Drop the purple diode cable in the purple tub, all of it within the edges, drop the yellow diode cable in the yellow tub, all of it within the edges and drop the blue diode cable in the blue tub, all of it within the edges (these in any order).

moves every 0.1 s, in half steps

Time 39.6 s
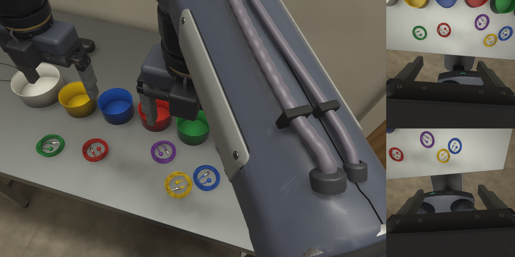C556 R503583306500600500596500472110e525535231 L445593335500600500596500471110e395538275

R500498498500500500460 L500498498
R498504500500496500460
R497514507500490500460
R494530518500482500500
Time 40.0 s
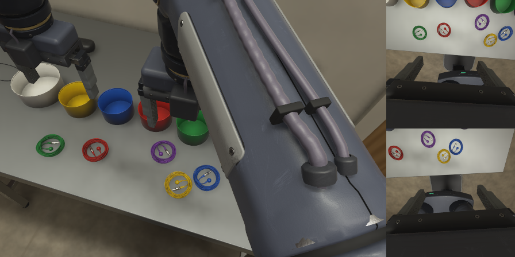C556 R502586307500600500597500477099e525535232 L445593335500600500596500471110e395538275

R490548529500476500460
R488566539500472500460
R486580548502470500460
R485586552502470500472
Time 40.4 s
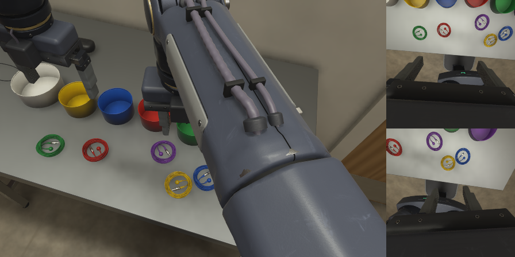C556 R499601317500600500600500498041e521536240 L445593335500600500596500471110e395538275

R485586552500472500500
R485588554500472500500
R485588554502472502500
R486588550502472502500
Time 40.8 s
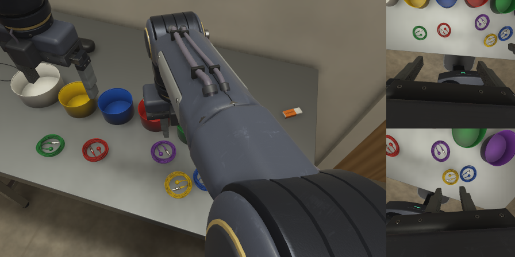C556 R496621329500600499598500519035e517540255 L445593335500600500596500471110e395538275

R486586548502472500500
R486588550502472500500
R486588548502470502500
R489582541502470502500
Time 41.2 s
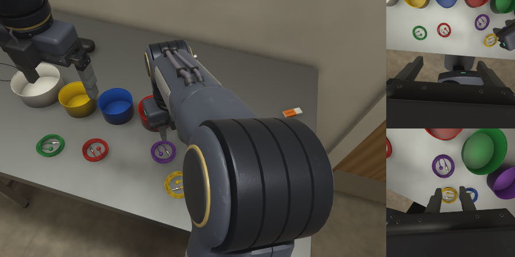C556 R493641340500600499591500541035e513547270 L445593335500600500596500471110e395538274

R491572533502472500500
R493558524500476500500
R496536511500482500500
R498518502502488500500
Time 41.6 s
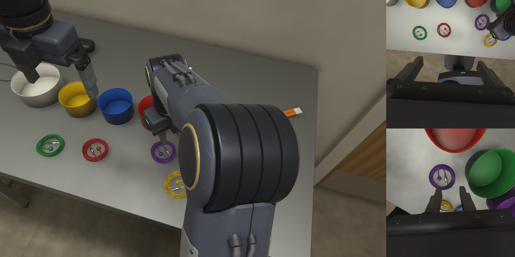C556 R492652344500600499583500555035e512554280 L445593335500600500596500471110e395538274

R500504498502494500500
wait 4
R502498498
hold
R502498498
hold
hold
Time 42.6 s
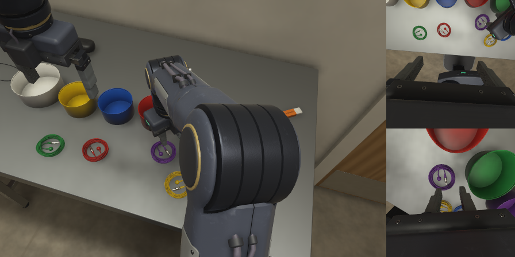C556 R492652344500600500582500557035e512554280 L445593335500600500596500471110e395538274

hold
R501502496502500498500
R501506496503502497500
R499508496
R500508498
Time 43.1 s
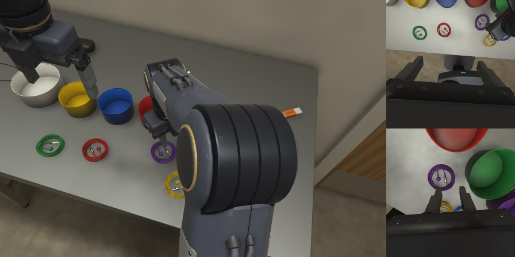C556 R492654344502600501583498556035e511554279 L445593335500600500596500471110e395538274

R502510498500502500500
R502510498
R500510498
R500510498
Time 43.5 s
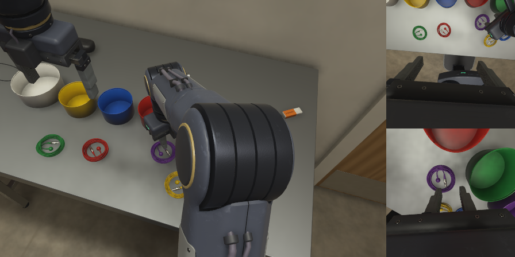C556 R492656344502600501583498555035e511555280 L445593335500600500596500471110e395538274

R502510498
R502508498
R502508498
R500510498
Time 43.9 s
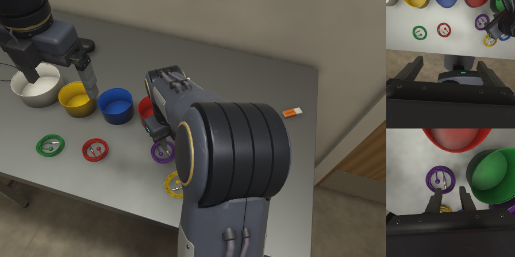C556 R492658344502600501583498555035e511556281 L445593335500600500596500471110e395538274

R500510498
R502510498
R502508498
R500508498
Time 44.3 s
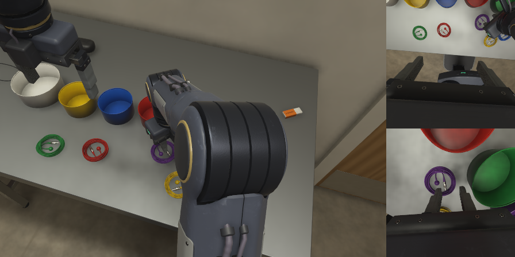C556 R492661344502600501583498555035e511557282 L445593335500600500596500471110e395538274

R500510498
R502510498
R502508498
R500508498
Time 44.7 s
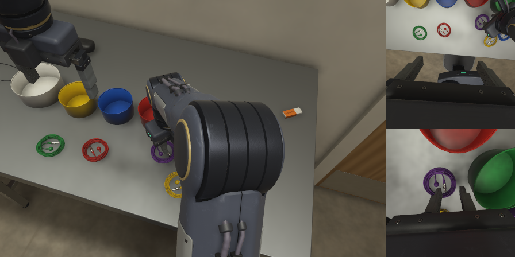C556 R492663344502600501583498555035e511558283 L445593335500600500596500471110e395538274

R500510498
R502510498
R502510498
R500508498
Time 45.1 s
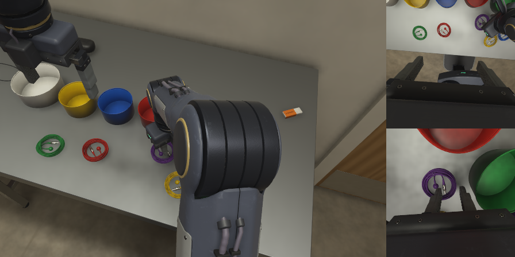C556 R492665344502600501583498555035e510559284 L445593335500600500596500471110e395538274

R500508498
R500508498
R500508498
R500498498
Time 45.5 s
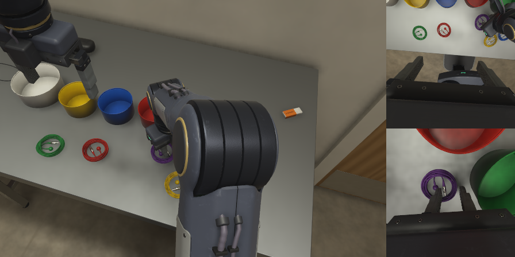C556 R492667344501600501583498555035e510559285 L445593335500600500596500471110e395538274

hold
hold
hold
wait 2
R504502501
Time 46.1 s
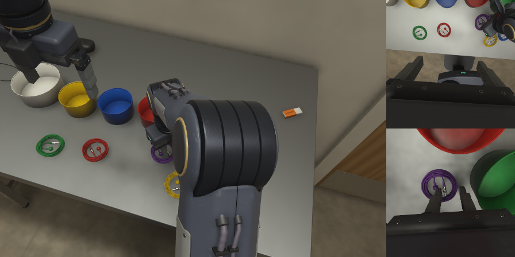C556 R492667344502600501583498555035e510559285 L445593335500600500596500471110e395538274

R507506503
R507508505
R503508505500500500481
hold
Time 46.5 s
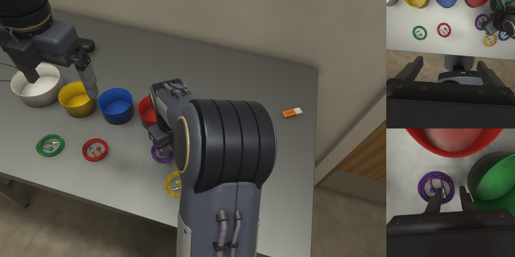C556 R493668345502600501583498555035e510561286 L445593335500600500596500471110e395538274

hold
hold
hold
hold
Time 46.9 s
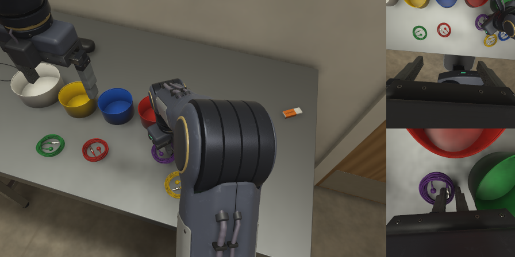C556 R492669345501600501583498555017e510561286 L445593335500600500596500471110e395538274

R502500500500500500493
hold
R502500498502500500495
hold
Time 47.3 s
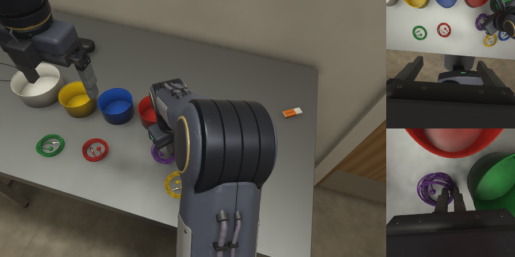C556 R493668345502600501583498555010e510561286 L445593335500600500596500471110e395538274

hold
hold
R499500496500500500497
hold
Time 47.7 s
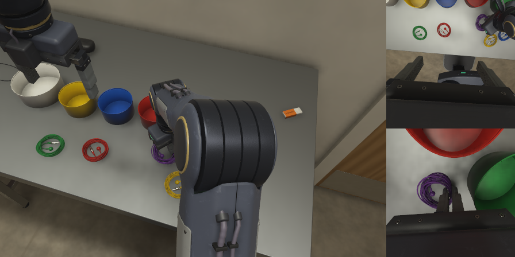C556 R493668345502600501583498555006e510561286 L445593335500600500596500471110e395538275

hold
hold
hold
R500500498500500500504
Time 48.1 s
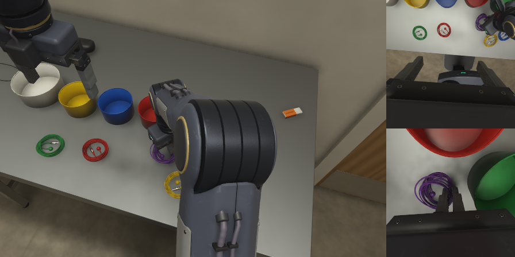C556 R493668345502600501583498555007e510561286 L445593335500600500596500471110e395538274

hold
hold
hold
hold
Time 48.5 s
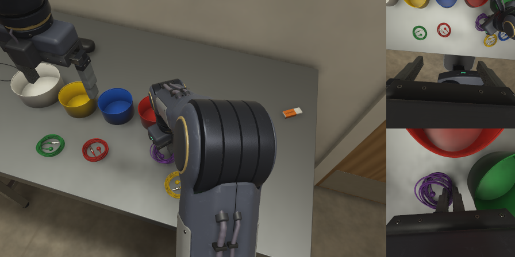C556 R493668345502600501583498555007e510561286 L445593335500600500596500471110e395538274

hold
hold
hold
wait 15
R502490498
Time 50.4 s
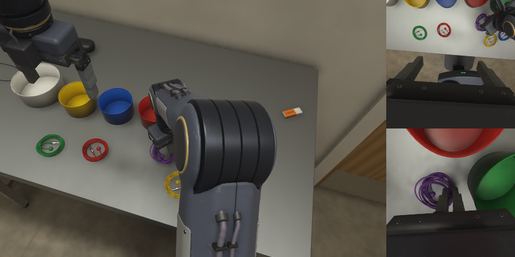C556 R493668345502600501583498555007e510561286 L445593335500600500596500471110e395538274

R502476498
R500452500
R500430500
R502412498
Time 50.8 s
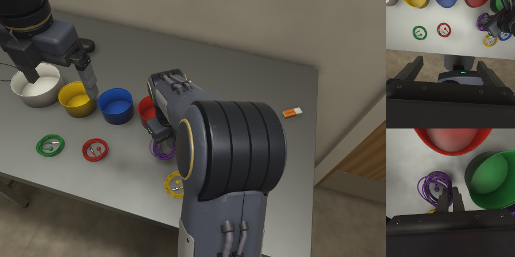C556 R493659345502600501583498555007e511557282 L445593335500600500596500471110e395538274

R506406499498500500500
R519406502
R537412502
R564440504
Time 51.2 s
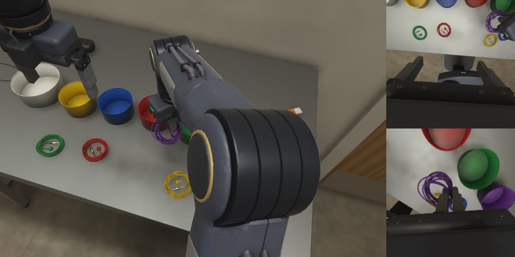C556 R497639346501600501583498555007e515551275 L445593335500600500596500471110e395538274

R586468508500498500500
R596490510
R596496510
R600498509500500500500
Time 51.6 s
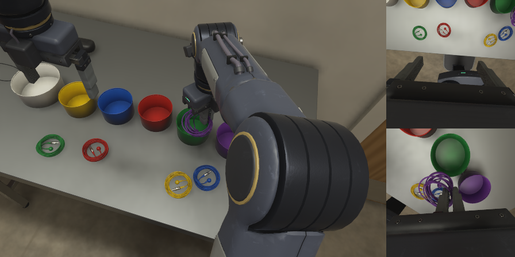C556 R516635348501600500583499556007e524551274 L445593335500600500596500471110e395538274

R598500509
R588504508
R571508507500500500500
R550510503
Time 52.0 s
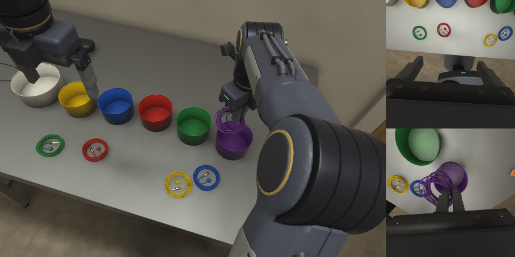C556 R536636351501600500583500556007e531555275 L445593335500600500596500471110e395538274

R529510502500498500500
hold
R502500498500500500500
hold
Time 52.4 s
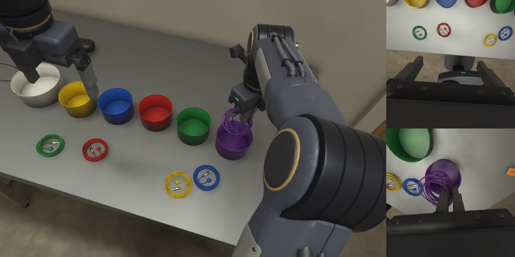C556 R539638351500600500582500557007e533556276 L445593335500600500596500471110e395538274

hold
hold
R500500498
R501508496
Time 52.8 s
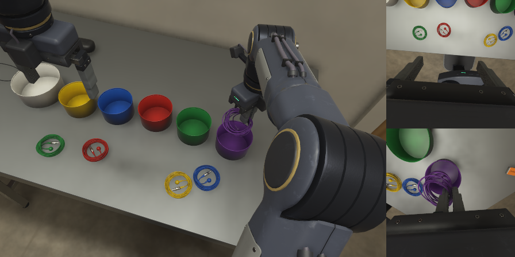C556 R540638351500600500582500557007e533556276 L445593335500600500596500471110e395538274

R503520493
R501534496
R500542498
R499546496
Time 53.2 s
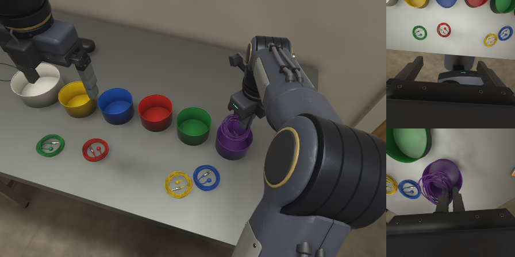C556 R540645350500600500582500557007e534558278 L445593335500600500596500471110e395538274

R499548496
R499550496
R497548497
R497546497
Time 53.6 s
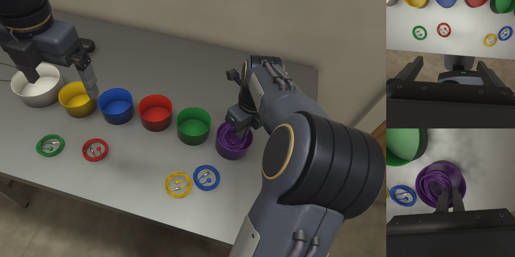C556 R540655350500600500582500557007e534561281 L445593335500600500596500471110e395538274

R497544497500500500515
R498534498
R497526497
R499514496
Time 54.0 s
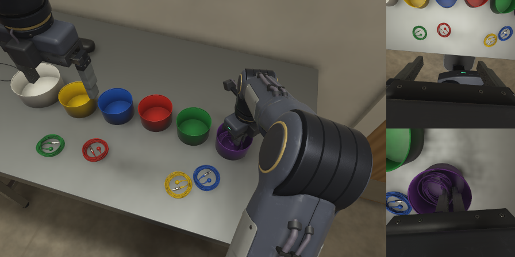C556 R539664350500600500582500557007e534564284 L445593335500600500596500471110e395538274

hold
hold
hold
hold
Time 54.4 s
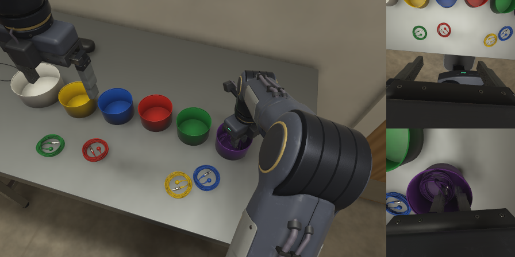C556 R539665350500600500582500557022e535564284 L445593335500600500596500471110e395538274

hold
hold
R500490498 L507504496500504500460
R500476498 L520514496500510500460
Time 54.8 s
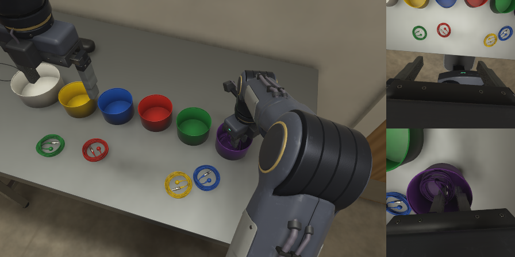C556 R539664350500600500582500557022e535564283 L446594335500600500596500470110e395538275

R500452498 L540526495500514500460
R501432496500502500540 L554536494500516500500
R508418488500506500540 L568548491500518500460
R519412475500510500540 L576556492502518500460
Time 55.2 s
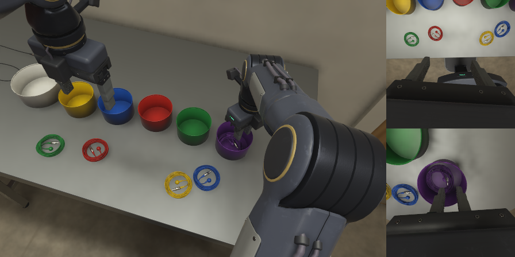C556 R540653349500600500583500556022e534558278 L455600334500600499592500461083e401538280

R534420458500514500540 L580558491502518500463
R543434446500518500540 L580556491500518498500
R550442438500522500540 L578558493500518498500
R553450435500522500540 L576560494500518498500
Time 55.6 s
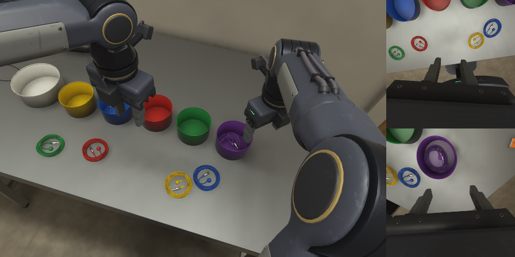C556 R549635338500600500590500543084e537550265 L474615333499600499585500447039e412541288

R555456431498522500500 L578562491502518500500
R554460429498522500500 L576562492502518500500
R556462428500520500500 L572562494500518498500
R555466431500520500500 L571564495500518498500
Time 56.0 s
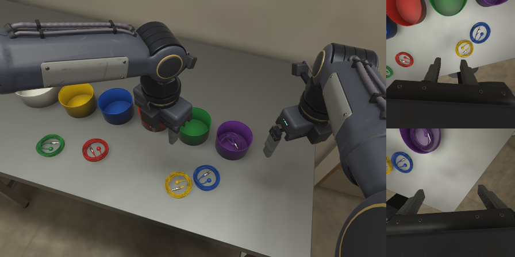C556 R561627323500600500596500528109e539544251 L491629332499600499577500436039e426547296

R551470434500522500500 L570568493502518498500
R543476444498520500500 L568568493502518498500
R532482458498518500500 L564574492500518500500
R517490476500512498500 L556574494500516500500
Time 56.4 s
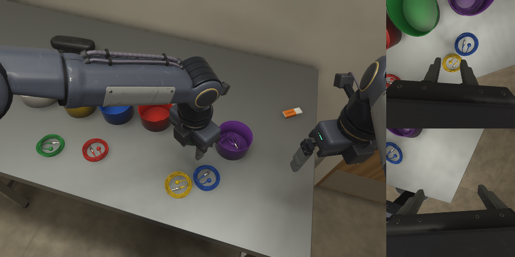C556 R571622311499600500599501513109e541542242 L507645330499600499567500426039e441555302

R506494489500506498500 L544574496502518498500
R499496496 L532564497502518498500
L516546499500514498500
R498498498500500500500 L506530499500510500500
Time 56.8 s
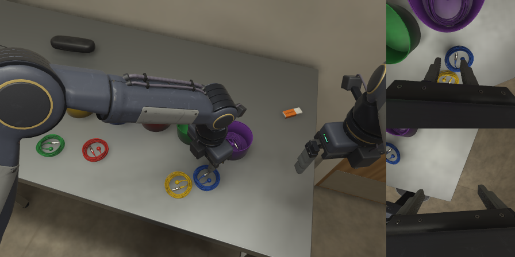C556 R573621310500600500599500510109e540541241 L515658330500600499558500419039e450564306

L500514498502506500500
hold
hold
hold
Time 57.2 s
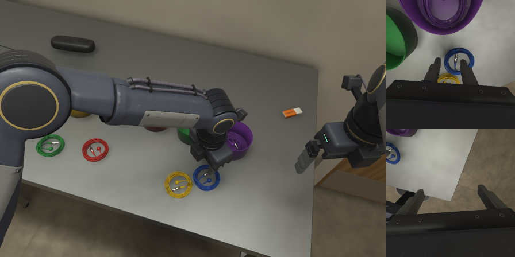C556 R573621310500600500599500510109e540541241 L515661330500600500555500416039e450565306

hold
hold
R496498499 L496496499
R494498499
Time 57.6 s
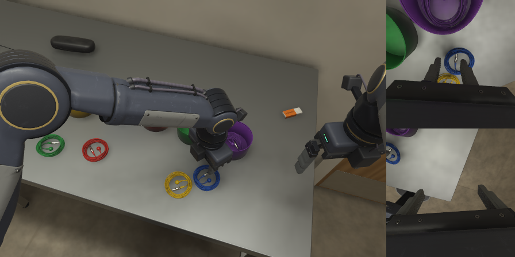C556 R573621310500600500599500510109e540541241 L515661330500600500555500416039e450564306

L496498499
hold
L498498498
hold
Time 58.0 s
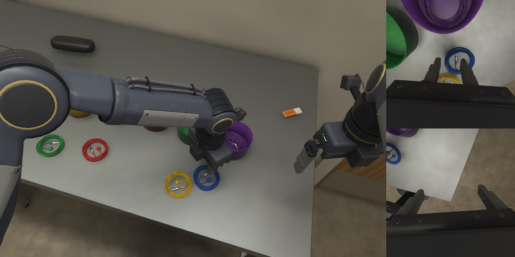C556 R572621310500600500599500510109e540541241 L515661330500600500555500417039e450564306

hold
L496508499
L493520497
L494524499
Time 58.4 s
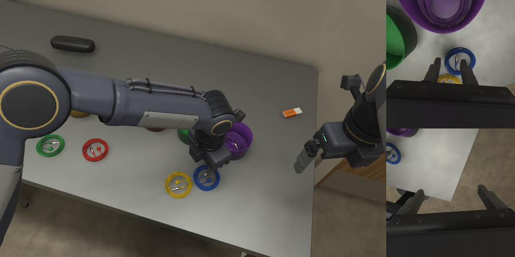C556 R572621310500600500599500510109e540541241 L514663330500600500555500416039e450565306

L496522499502500502500
L498518498
L500512498
L497506503
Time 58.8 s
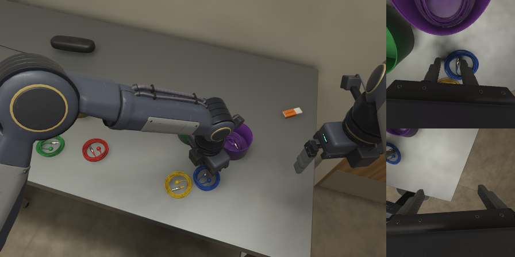C556 R572621310500600500599500510109e540541241 L514667330499600501555501417039e452567307

L493504504
L491506504
L492506502
L494502499
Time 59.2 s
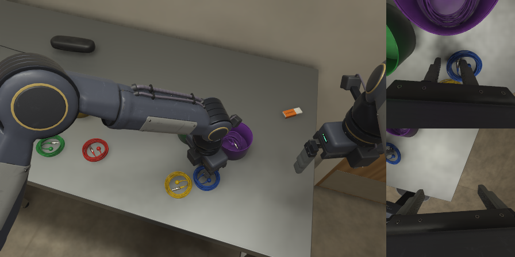C556 R572621310500600500599500510109e540541241 L513669331499600501555501416039e452567307

hold
hold
L498498498502500500477
L498500498
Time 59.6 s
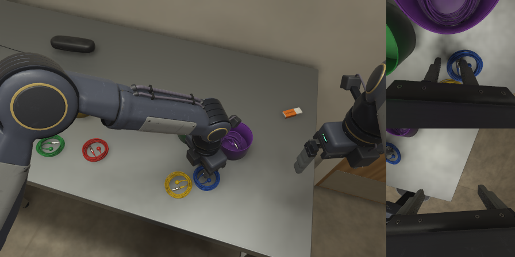C556 R572621310500600500599500510109e540541241 L513669331499600501555502417039e451567307

L498500498500500500500
hold
hold
hold
